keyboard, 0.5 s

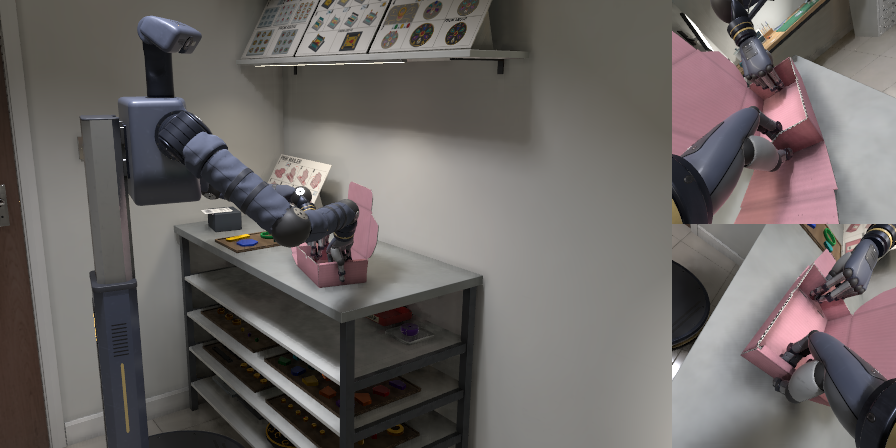R 11 582 1756, 17 98 -14, -34 19 92, 7, tips 15 32 124, 23 54 123, 6 54 122, -10 46 58, -22 42 51. L -73 577 1958, 4 98 -17, -49 17 85, 0, tips 14 -41 124, 24 -53 125, 6 -54 126, -10 -43 56, -21 -41 50. Base. Camera 1457, 0 23 97, 100 0 0

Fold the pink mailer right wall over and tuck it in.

R> a1 r10 w2 k1 e1 z7 thumb -1 -15 2 index 0 6 0 middle 0 6 1 ring 0 2 1 L> a1 f4 w2
